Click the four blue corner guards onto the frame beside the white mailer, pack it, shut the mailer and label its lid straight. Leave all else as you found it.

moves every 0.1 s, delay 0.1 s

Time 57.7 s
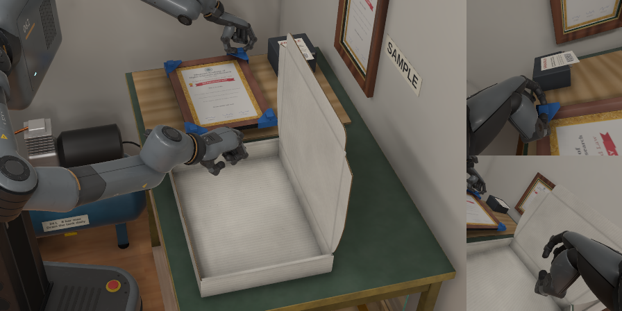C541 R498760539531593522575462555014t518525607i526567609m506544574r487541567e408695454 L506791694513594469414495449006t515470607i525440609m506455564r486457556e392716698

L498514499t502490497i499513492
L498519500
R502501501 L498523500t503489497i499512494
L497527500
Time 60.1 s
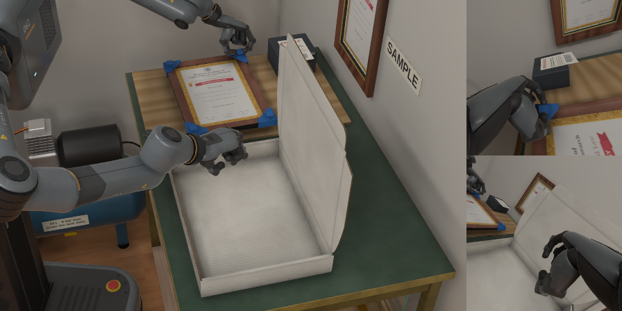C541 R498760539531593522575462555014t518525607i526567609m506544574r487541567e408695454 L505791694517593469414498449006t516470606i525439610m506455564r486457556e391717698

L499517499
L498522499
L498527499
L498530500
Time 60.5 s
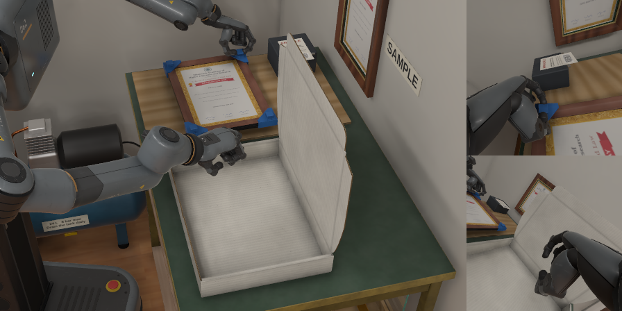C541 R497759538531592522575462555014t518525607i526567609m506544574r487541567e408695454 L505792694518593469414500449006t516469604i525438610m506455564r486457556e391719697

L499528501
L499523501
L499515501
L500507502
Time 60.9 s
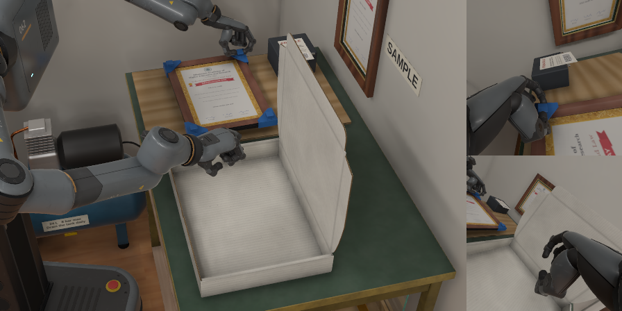C541 R497760539531593522575462555014t518525607i526567609m506544574r487541567e408696454 L505792694517594469414499449006t516469604i525438609m506455564r486457556e391718697

L500503501
L500501501
L499501500
R500500501 L499501501
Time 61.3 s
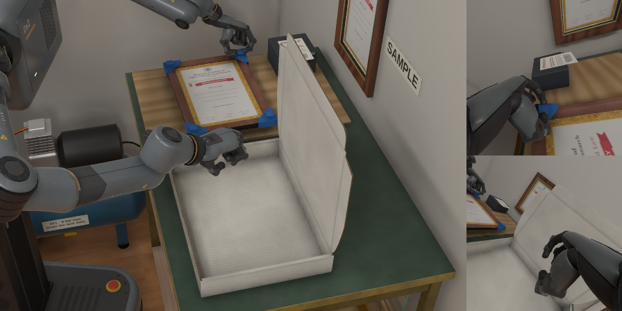C541 R498760539531593522575462555014t518525607i526567609m506544574r487541567e408695454 L506791694516593468414498449006t516470606i525439610m506455564r486457556e391717698

hold
hold
hold
L500499501497497503500
L500497502494494505500
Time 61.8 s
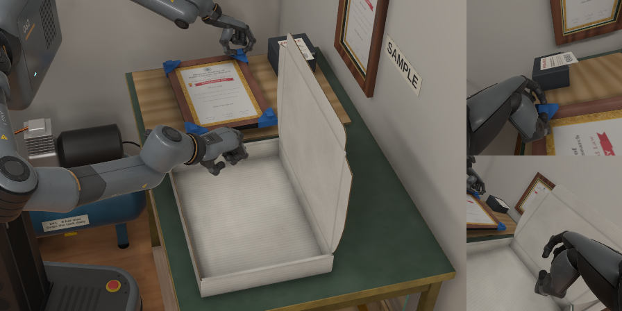C541 R498760539531593522575462555014t518525607i526567609m506544574r487541567e408695454 L505791694516593468414497448006t516470606i525439610m506455564r486457556e391717698

L501498502493493506500t503488495
L501500502494493505500
L500503499497496503500
R499500499 L499507496
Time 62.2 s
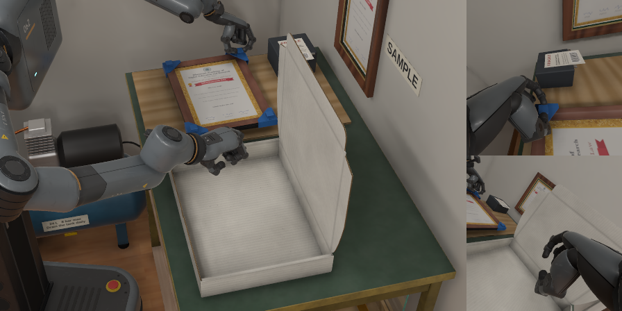C541 R498760539530593522575462555014t518525607i526567609m506544574r487541567e408695454 L505791695512591461421485441006t516470607i525440610m506455564r486457556e393716698

L498509496
L497512497
L498516497
L498521498499500502500i499511495
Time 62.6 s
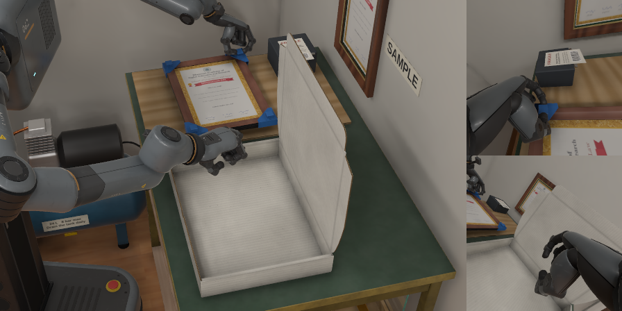C541 R497759539531593522575462555014t518525607i526567609m506544574r487541567e408695454 L505792694513591461421486441006t515470606i525439609m506455564r486457556e393717698

R503501501 L498526498t503489497i499512495
L498531498
L498534499
L505506503500500501500 B500500500
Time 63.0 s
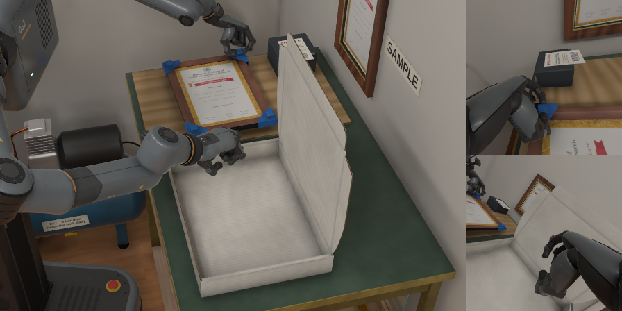C541 R496759538531592522574462555014t518525607i526567609m506544574r487541567e408695454 L505792694515591461420488441007t516470605i525439607m506455564r486457556e394719697

hold
L506507502
L499507500499500501500
hold
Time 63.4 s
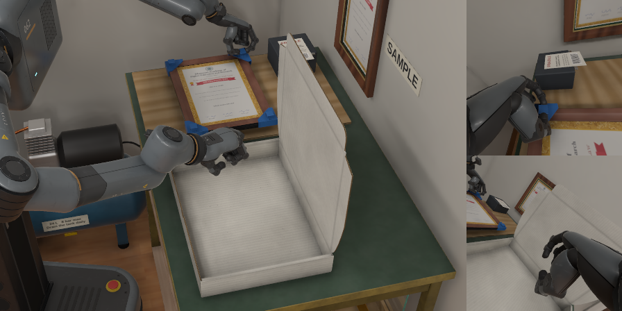C541 R498760539530593522575462555014t518525607i526567609m506544574r487541567e408695454 L507792695515591462420488441006t516470606i525440609m506455564r486457556e394718697

hold
R502501502 L499507501
L498505501
hold
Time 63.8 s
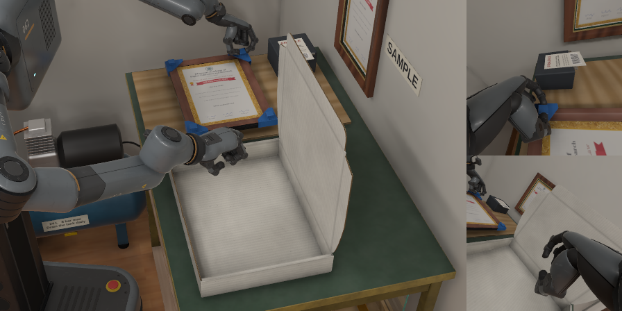C541 R498760539531593522575462555014t518525607i526567609m506544574r487541567e408695454 L507791695515591461420488441006t516470607i525440609m506455564r486457556e394718697

L499504500
R500500500 L499503500
L500502500
L499501500
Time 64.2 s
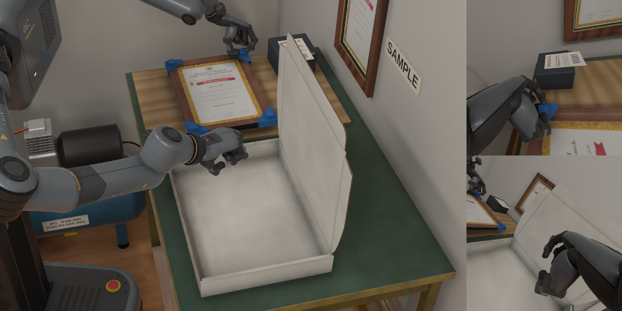C541 R498760539531593522575462555014t518525607i526567609m506544574r487541567e408695454 L507791695515591461420488441006t516470607i525440610m506455564r486457556e394718697

L497500499500500502500
L496496499499500503500
L496490500499500503500i499512493
L497486501499500502500
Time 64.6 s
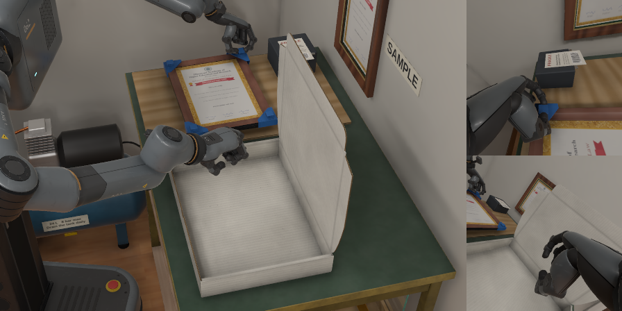C541 R498760539530593522575462555014t518525607i526567609m506544574r487541567e408695454 L506789695512591460421484441006t516470607i525439610m506455564r486457556e393715699

L499487501
L500491501
hold
hold
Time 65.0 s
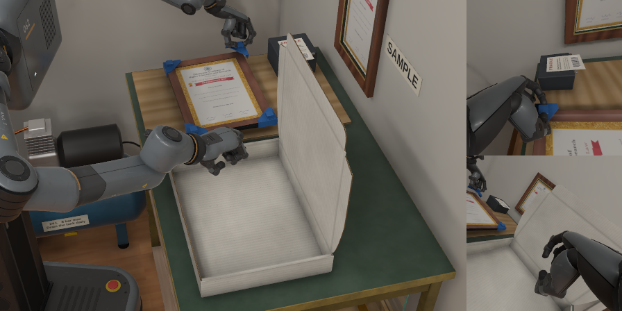C541 R498760539530593522575462555014t518525607i526567609m506544574r487541567e408695454 L505785695511591460421483441006t516470607i525439610m506455564r486457556e393712700

hold
hold
L500500502497501498500
L499499504494503496500
L499498506492504494500
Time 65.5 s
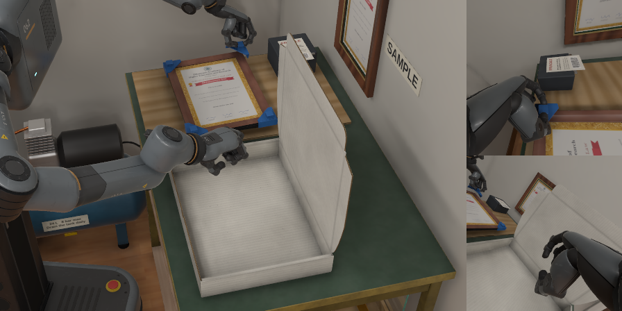C541 R498760539530593522575462555014t518525607i526567609m506544574r487541567e408695454 L506785695512589457420483443006t516470607i525439610m506455564r486457556e393712700

L499498508490505492500
L499498509490505492500
L499498508491505492500
L499502504493504494500e501505498
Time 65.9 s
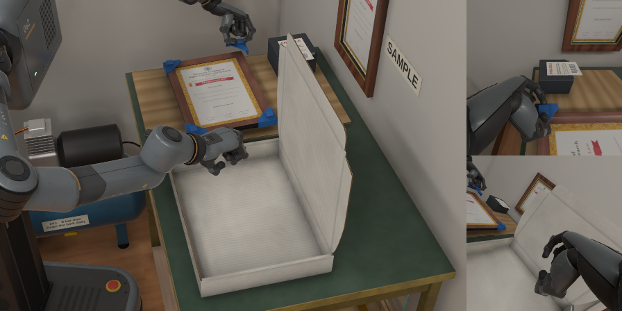C541 R498760539530593522575462555014t518525607i526567609m506544574r487541567e408695454 L505784698518581444414485451006t516470607i525439610m506455564r486457556e392711701

L499507501496502497500
L500508500
L500510499
L500510500500500500500
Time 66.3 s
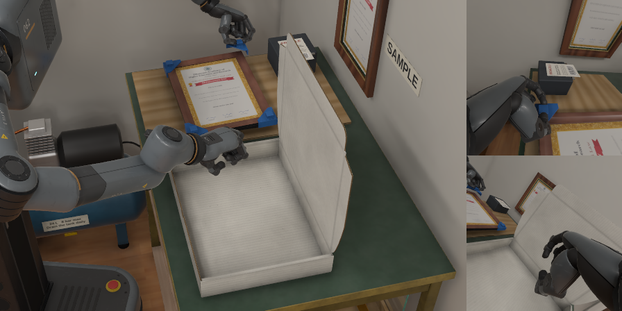C541 R498760539530593522575462555014t518525607i526567609m506544574r487541567e408695454 L505787699520577439412487454006t516470607i525439610m506455564r486457556e393714699

L499509499
L499507499
L499506500
hold
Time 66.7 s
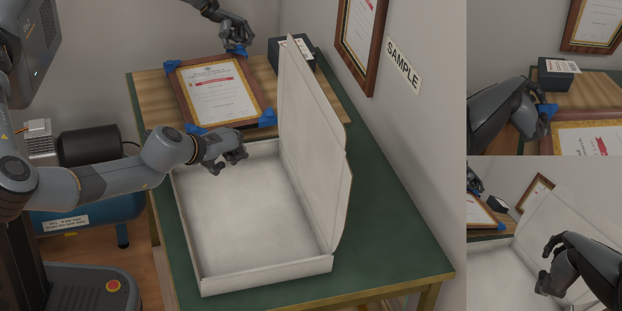C541 R498760539530593522575462555014t518525607i526567609m506544574r487541567e408695454 L505790699520577439412487454006t516470607i525439610m506455564r486457556e393716698

L500501500
hold
hold
L499501499
L499502498
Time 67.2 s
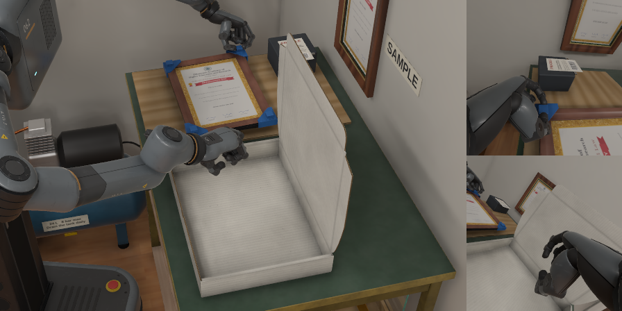C541 R498760539530593522575462555014t518525607i526567609m506544574r487541567e408695454 L505791699520577439412487454006t516470607i525439610m506455564r486457556e393716698

L499502498
L499502498t502492497i499510494
Lt501497499i500504498
Lt500501500i500499500
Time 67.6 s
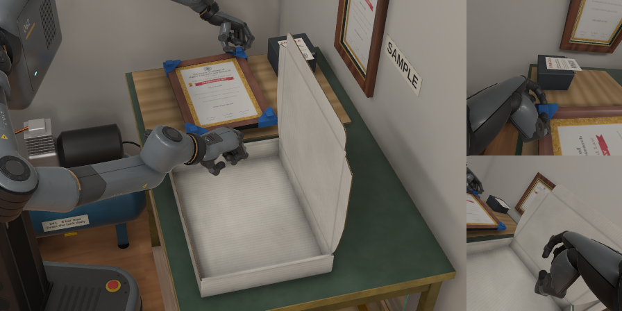C541 R498760539530593522575462555014t518525607i526567609m506544574r487541567e408695454 L505792698520577439412487454006t516470607i525439610m506455564r486457556e393717698

Lt500502500
Lt500502500i500498500
Lt500503500i500498500
Lt500506501i500493499m500500502r500501502
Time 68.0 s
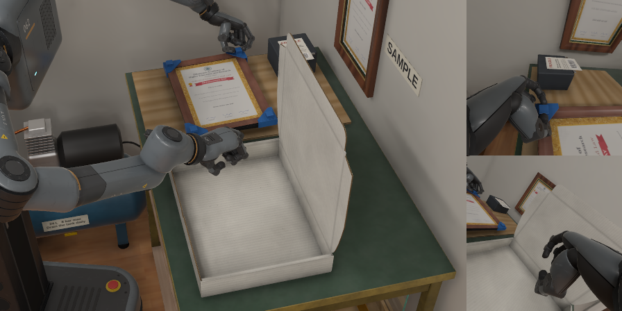C541 R498760539530593522575462555014t518525607i526567609m506544574r487541567e408695454 L505792698520577439412487454010t515472607i525437610m506455564r486457556e393717698

Lt501504500i500494499m500501505r500501505
Lt501501500i500497499m500502507r500503506
Lt501499500m500501507r500502506
Lt501499500m500500506r500501505
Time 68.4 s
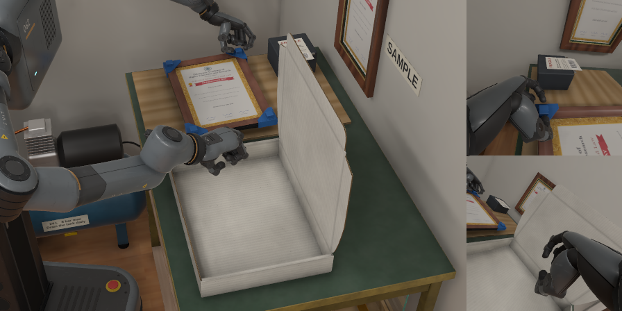C541 R498760539530593522575462555014t518525607i526567609m506544574r487541567e408695454 L505792698520577439412487454014t516476607i526432609m506457571r487460562e393717698

Lr500500504
hold
Lm500500501
hold
L500497501503500501500
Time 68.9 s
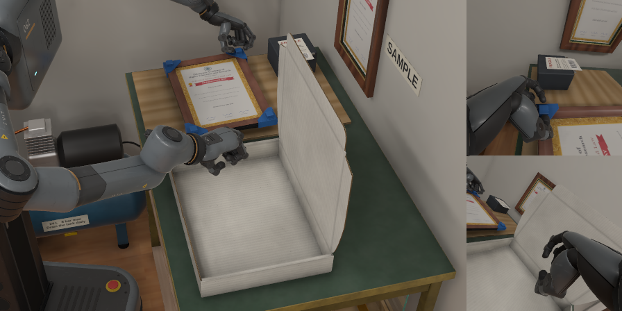C541 R498760539530593522575462555014t518525607i526567609m506544574r487541567e408695454 L505792698520577439412487454014t517475607i526432609m506457575r487460566e393717698

L499493501508501502500
L499490500512501503500
L499490499514500504500
L499492498516500504500
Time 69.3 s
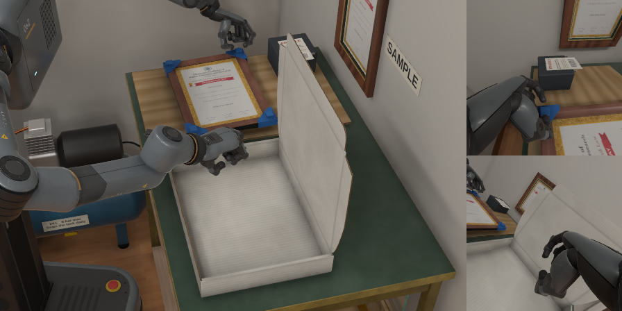C541 R498760539530593522575462555014t518525607i526567609m506544574r487541567e408695454 L504789699516587452412490453014t517475607i526432609m506457575r487460566e393710701

L500495498516501505500
L501496500516501505500
L501496500517501504500
L500496499517500504500
